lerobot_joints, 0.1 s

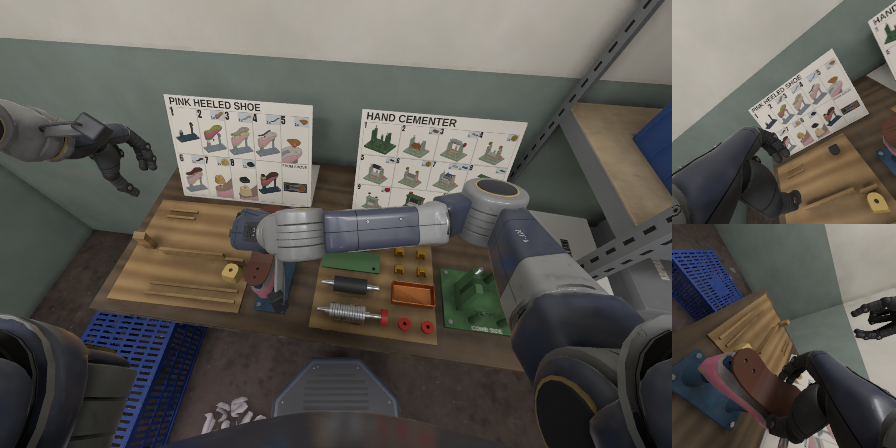R joints 3 66 -89 103 32 -66 13, 385 154 194, 46 -5 -89, 12 99 1, 50, tips 16 15 124, 24 78 125, 7 81 125, -10 43 56, -22 42 51. L joints 90 96 -78 112 85 -66 26, 443 360 332, 0 0 -100, -100 0 0, 47, tips 15 -15 124, 24 -78 125, 6 -78 125, -10 -40 66, -21 -39 60. Torso joints 649. Base. Head 0 57. Camera 103 2 697, 54 0 -84, 0 -100 0
{"right_j1.pos": 2.7, "right_j2.pos": 65.6, "right_j3.pos": -89.2, "right_j4.pos": 103.2, "right_j5.pos": 31.6, "right_j6.pos": -65.9, "right_j7.pos": 12.6, "right_grip.pos": 52, "right_thumb_x.pos": 15.6, "right_thumb_y.pos": 15.1, "right_thumb_z.pos": 124.3, "right_index_x.pos": 23.7, "right_index_y.pos": 78.4, "right_index_z.pos": 125.1, "right_middle_x.pos": 6.7, "right_middle_y.pos": 81.5, "right_middle_z.pos": 125.1, "right_ring_x.pos": -10.0, "right_ring_y.pos": 43.2, "right_ring_z.pos": 55.7, "right_little_x.pos": -21.8, "right_little_y.pos": 41.7, "right_little_z.pos": 51.2, "left_j1.pos": 89.6, "left_j2.pos": 95.7, "left_j3.pos": -77.5, "left_j4.pos": 111.6, "left_j5.pos": 84.7, "left_j6.pos": -65.5, "left_j7.pos": 25.6, "left_grip.pos": 49, "left_thumb_x.pos": 14.9, "left_thumb_y.pos": -15.4, "left_thumb_z.pos": 124.5, "left_index_x.pos": 23.6, "left_index_y.pos": -77.6, "left_index_z.pos": 125.4, "left_middle_x.pos": 6.1, "left_middle_y.pos": -77.5, "left_middle_z.pos": 125.3, "left_ring_x.pos": -9.6, "left_ring_y.pos": -40.0, "left_ring_z.pos": 66.0, "left_little_x.pos": -21.3, "left_little_y.pos": -38.7, "left_little_z.pos": 59.6, "t1.pos": 648.9, "forward.pos": 0.0, "left.pos": 0.0, "turn_left.pos": 0.0, "pan.pos": 0.0, "tilt.pos": 56.9}

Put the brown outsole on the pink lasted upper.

{"right_j1.pos": 3.0, "right_j2.pos": 65.0, "right_j3.pos": -89.9, "right_j4.pos": 103.8, "right_j5.pos": 29.5, "right_j6.pos": -65.7, "right_j7.pos": 13.3, "right_grip.pos": 37, "right_thumb_x.pos": 16.4, "right_thumb_y.pos": 32.9, "right_thumb_z.pos": 121.3, "right_index_x.pos": 23.2, "right_index_y.pos": 72.1, "right_index_z.pos": 124.6, "right_middle_x.pos": 6.0, "right_middle_y.pos": 69.6, "right_middle_z.pos": 122.3, "right_ring_x.pos": -10.2, "right_ring_y.pos": 43.5, "right_ring_z.pos": 55.4, "right_little_x.pos": -21.2, "right_little_y.pos": 40.8, "right_little_z.pos": 51.9, "left_j1.pos": 89.6, "left_j2.pos": 95.7, "left_j3.pos": -77.5, "left_j4.pos": 111.6, "left_j5.pos": 84.8, "left_j6.pos": -65.5, "left_j7.pos": 25.6, "left_grip.pos": 49, "left_thumb_x.pos": 14.9, "left_thumb_y.pos": -15.4, "left_thumb_z.pos": 124.5, "left_index_x.pos": 23.6, "left_index_y.pos": -77.8, "left_index_z.pos": 125.4, "left_middle_x.pos": 6.0, "left_middle_y.pos": -76.9, "left_middle_z.pos": 125.3, "left_ring_x.pos": -9.7, "left_ring_y.pos": -40.0, "left_ring_z.pos": 65.3, "left_little_x.pos": -20.8, "left_little_y.pos": -38.8, "left_little_z.pos": 59.3, "t1.pos": 648.8, "forward.pos": 0.0, "left.pos": 0.1, "turn_left.pos": 0.0, "pan.pos": 0.0, "tilt.pos": 56.9}
